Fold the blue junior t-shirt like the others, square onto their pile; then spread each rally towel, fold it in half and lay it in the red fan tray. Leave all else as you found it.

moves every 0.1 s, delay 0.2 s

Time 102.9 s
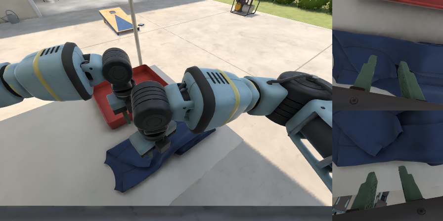C550 R493603292498600503576499565036e570553300 L472603322502600498587499549034e400545292 E500550

R476512483501496501500e473503498 L477513483498503499500
R476514484501496500500 L478514484499504498500
R477516484502496499500 L479516485500504498500
R478519485502496499500 L480520485500503498500
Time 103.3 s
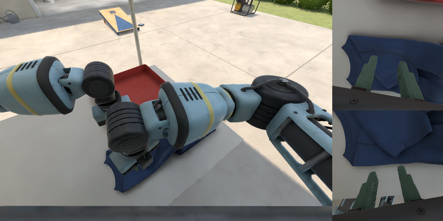C550 R482608284497600504573499569033e558555300 L461608314503600496590499544034e389548285 E500550

R478522486502497499500 L481522486500503498500
R480524487502497499500 L483524488500503498500
R482524488502497500500 L485524489500503498497e486506484
R485521490502497500500 L487522491500503498497
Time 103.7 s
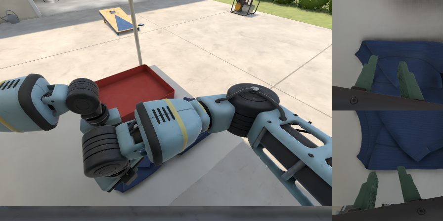C550 R472616278499600507569496573033e546559297 L453616307506600496592496539034e380552277 E500550

R488517492 L490518493501503499500
R491513495501498500500 L494513495500502499500
R495509497 L496508497
hold
